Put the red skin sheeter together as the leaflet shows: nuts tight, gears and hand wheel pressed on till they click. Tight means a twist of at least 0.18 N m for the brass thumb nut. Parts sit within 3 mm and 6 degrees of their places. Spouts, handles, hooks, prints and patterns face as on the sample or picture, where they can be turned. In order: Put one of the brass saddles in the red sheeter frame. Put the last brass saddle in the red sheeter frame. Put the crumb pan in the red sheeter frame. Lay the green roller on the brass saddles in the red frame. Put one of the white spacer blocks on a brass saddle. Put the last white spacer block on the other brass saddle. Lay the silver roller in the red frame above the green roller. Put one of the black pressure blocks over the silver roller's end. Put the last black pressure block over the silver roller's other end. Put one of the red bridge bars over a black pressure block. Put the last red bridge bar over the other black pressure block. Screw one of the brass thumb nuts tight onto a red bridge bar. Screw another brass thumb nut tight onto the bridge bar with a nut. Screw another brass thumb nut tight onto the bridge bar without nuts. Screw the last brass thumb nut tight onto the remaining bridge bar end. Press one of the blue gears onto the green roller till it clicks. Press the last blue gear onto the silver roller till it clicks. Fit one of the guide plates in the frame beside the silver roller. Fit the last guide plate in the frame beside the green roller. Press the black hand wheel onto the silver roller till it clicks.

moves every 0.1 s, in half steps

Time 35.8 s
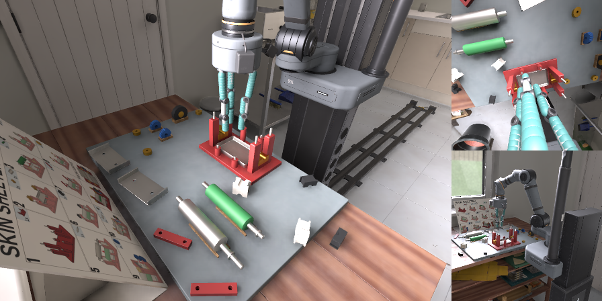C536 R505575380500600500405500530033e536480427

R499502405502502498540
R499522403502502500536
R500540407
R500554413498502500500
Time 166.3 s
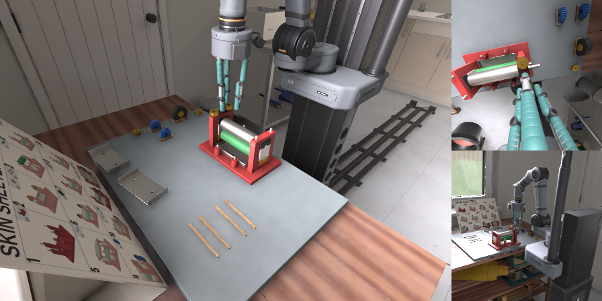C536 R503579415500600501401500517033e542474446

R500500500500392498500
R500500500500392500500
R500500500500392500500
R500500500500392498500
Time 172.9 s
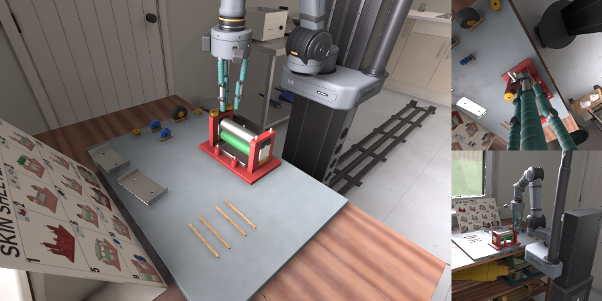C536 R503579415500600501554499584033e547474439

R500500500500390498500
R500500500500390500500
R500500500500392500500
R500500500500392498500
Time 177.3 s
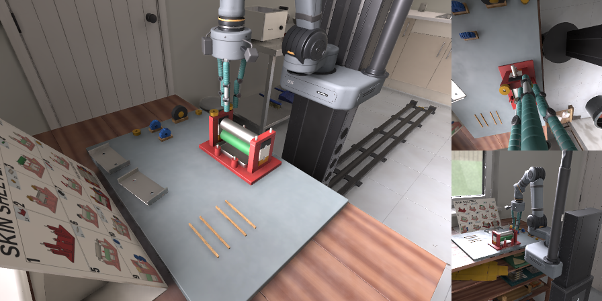C536 R503579415501600500536500593024e546474440

R500498500500610500500
R500498500500608500500
R500498500502608500500
R500498500502610500500
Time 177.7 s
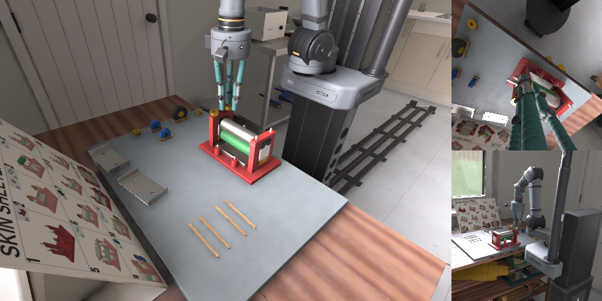C536 R503579415501600500593499537024e548475438

R500498500500610500500
R500498500500608500500
R500498500502608500500
R500498500502606500500
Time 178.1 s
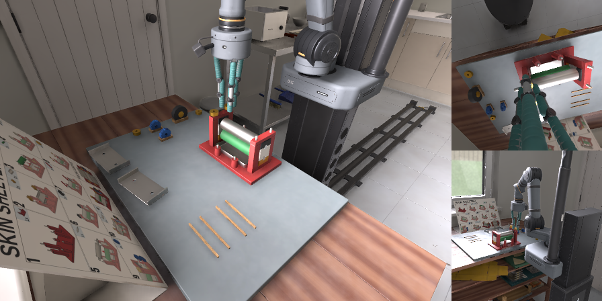C536 R503579415500600500590500457024e550475436

R500498500500592500500
R500498500500572500510
R500498500502544500508
R500498500502520500500
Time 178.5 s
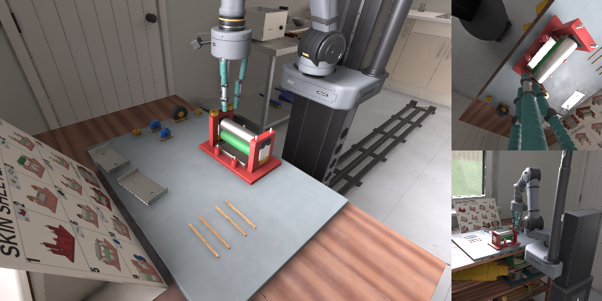C536 R503579415500600500555500417031e550476435

R500500500500508500500
hold
hold
hold
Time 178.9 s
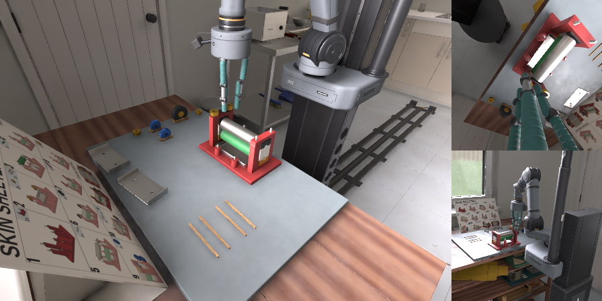C536 R503579415500600500552500415033e551476435

hold
R500500500500474500500
R500500500500444500500
R500500500500420500500
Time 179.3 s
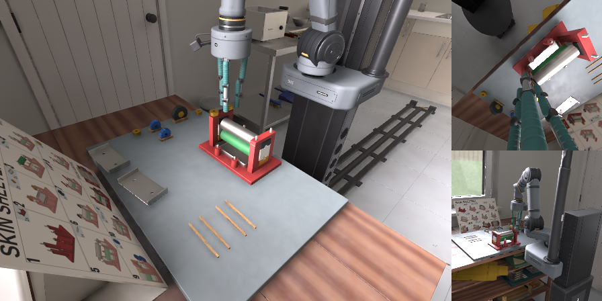C536 R503579415500600500574500432033e550476435

R500500500500404500500
R500500500500398500500
R500500500500396500500
R500500500500396498500
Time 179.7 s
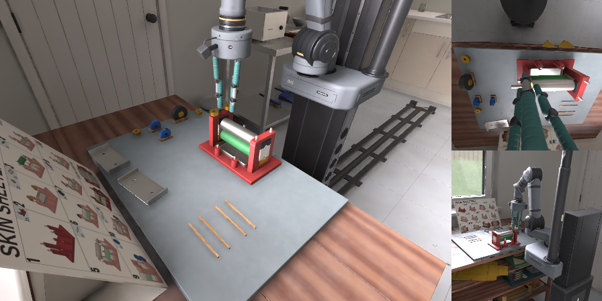C536 R503579415500600500600500503033e549475437

R500500500500396498500
R500502500500396500500
R500500500500396500500
R500500500500396500500
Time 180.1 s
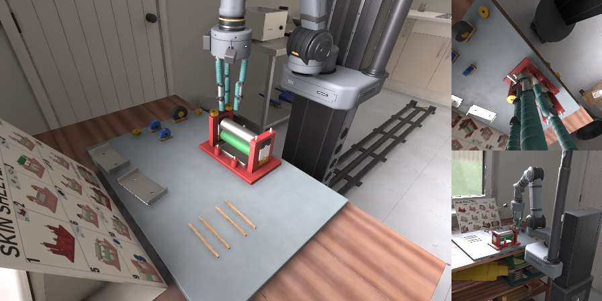C536 R503579415500600501569499573033e548474439

R500500500500396498500
R500500500500396498500
R500500500500396500500
R500500500500396500500
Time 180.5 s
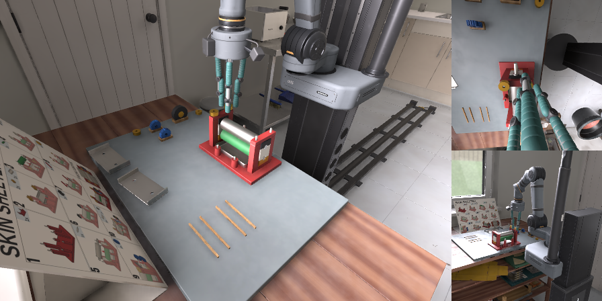C536 R503579415500600501497499600033e546474441

R500500500500398498500
R500500500500398498500
R500500500500396498500
R500500500500396500500
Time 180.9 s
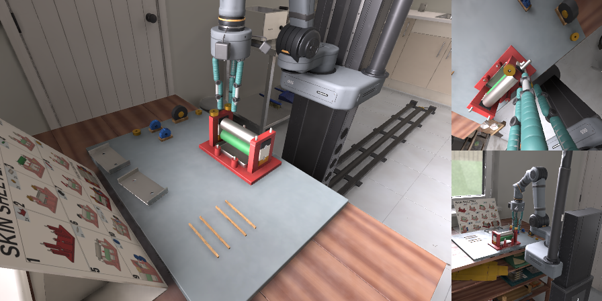C536 R503579415500600501427500569033e544474444

R500500500500396500500
R500500500500396498500
R500500500500396498500
R500500500500396500500e495500509
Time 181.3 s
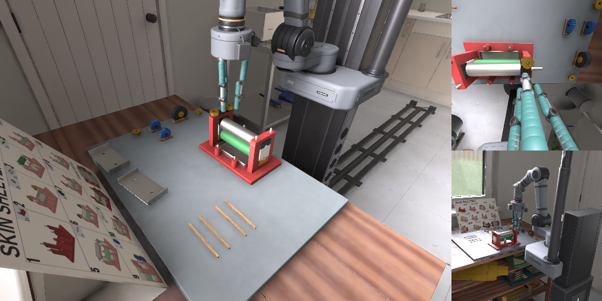C536 R503579415500600501400500497033e541474447

R500500500500396500500
R502500500500396500500
R500500500500400498500
R500500500500414498500
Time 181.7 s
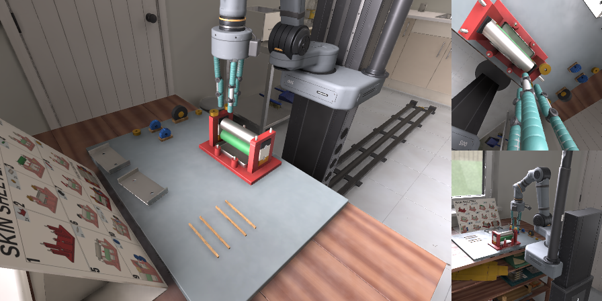C536 R503579415500600501429501429033e540474449

R500500500500432500480
R500500500500458500500
R500500500500480500500
hold
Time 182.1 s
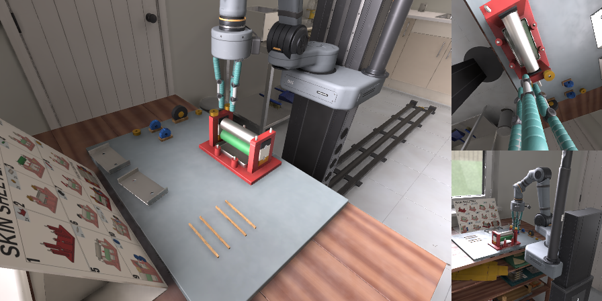C536 R503579415500600501452501412024e538474450

R500500500500498500500
hold
hold
R500500500500526500500
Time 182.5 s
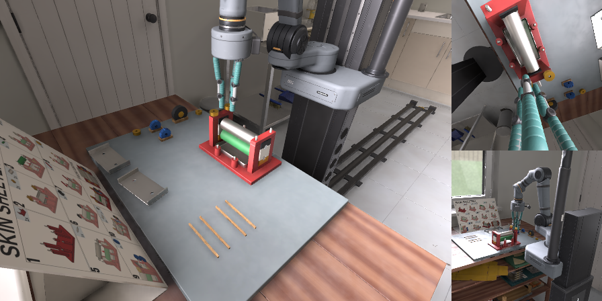C536 R503579415500600501450501413024e538474451

R500500500500554500500
R500500500500578500500
R500500500500594500500
R500500500500602500500
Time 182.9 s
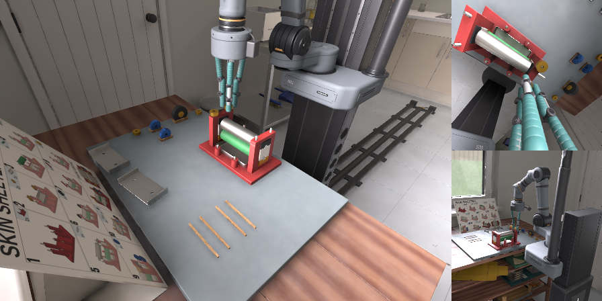C536 R503579415500600501409501459024e540474449

R500500500500602500500
R500500500500602500500
R500500500500602500500
R500500500500602502500
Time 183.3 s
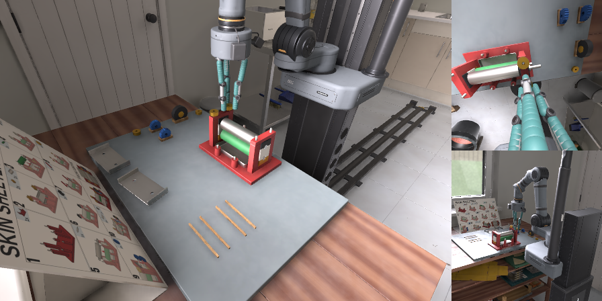C536 R503579415501600501406500534024e542474446

R500500500500602502500
R500500500500602500500
R500500500500602500500
R500500500500602502500
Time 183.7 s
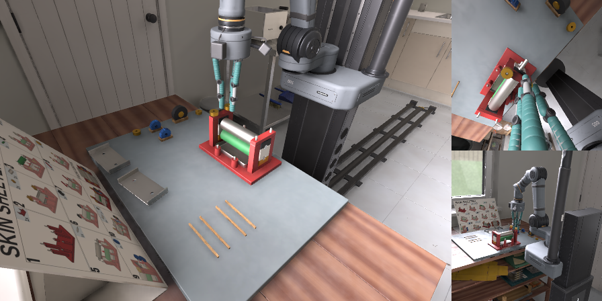C536 R503579415501600501456500590024e544474443

R500500500500602502500
R500500500500602500500
R500500500500602500500
R500500500500602502500
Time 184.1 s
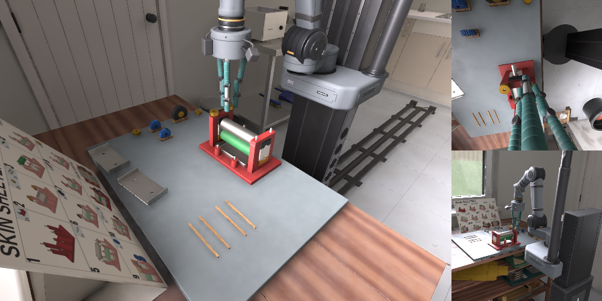C536 R503579415501600500532500595024e546474441

R500498500500602502500
R500498500500602500500
R500498500500602500500
R500498500500600500500
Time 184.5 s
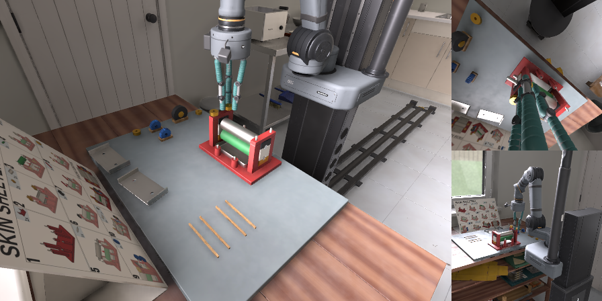C536 R503579415501600500589499546024e548475439

R500498500500602500500
R500498500502602500500
R500498500502598500500
R500498500500586500500
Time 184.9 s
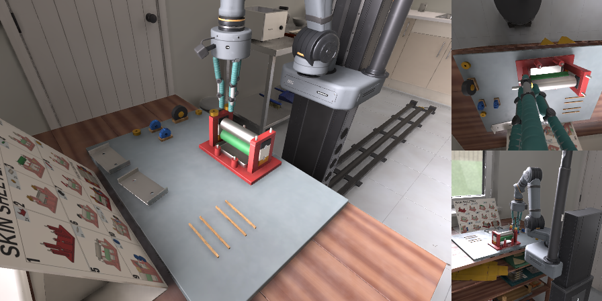C536 R503579415501600500597499475024e549475436

R500498500500568502500
R500498500500540502500
R500498500500516500500
hold
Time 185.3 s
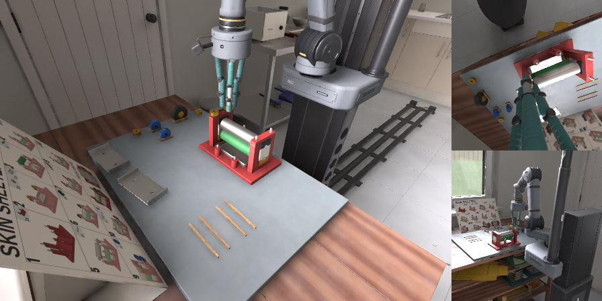C536 R503579415500600500589500454024e550475436

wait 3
R498496500
hold
hold
R498496500500534500500
R498496500500560500500
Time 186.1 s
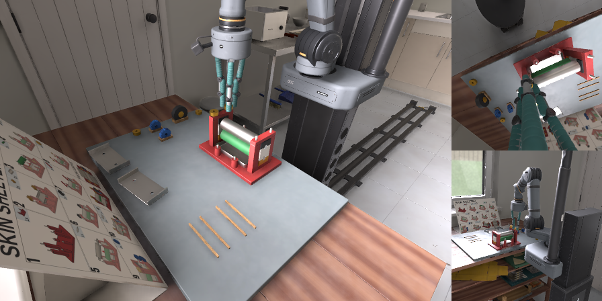C536 R503579415500600500584500446024e550475436

R498496500500546500500
R498496500500522500500
hold
hold
